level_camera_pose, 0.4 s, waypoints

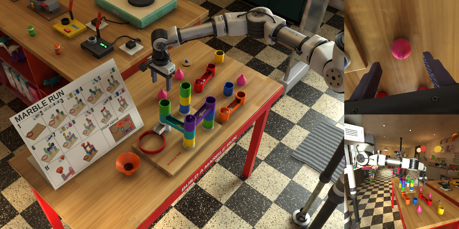R -46 1059 1120, 0 100 0, -75 0 66, 68. Base. Camera 1145, 0 74 67, 100 0 0
R488765530500600500425500566068 B500500500

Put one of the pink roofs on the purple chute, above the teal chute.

R489780530500600500425500566068
